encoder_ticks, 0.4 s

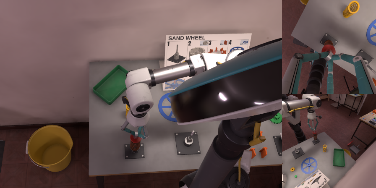R joints 120 31 -100 116 -68 84 6, 374 -23 212, 0 0 -100, -25 -97 0, 4, tips 0 -7 198, -2 8 195, -5 8 196. Torso joints 312. Base. Camera -70 229 1415, 44 -25 -87, -40 -91 6
3417,2401,908,3363,1274,3008,2113,4,0,-7,198,-2,8,195,-5,8,196,312,0,0,2048

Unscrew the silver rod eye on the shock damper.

3352,2402,983,3363,1240,3064,1513,68,0,35,175,-37,-21,166,38,-22,166,312,0,0,2048
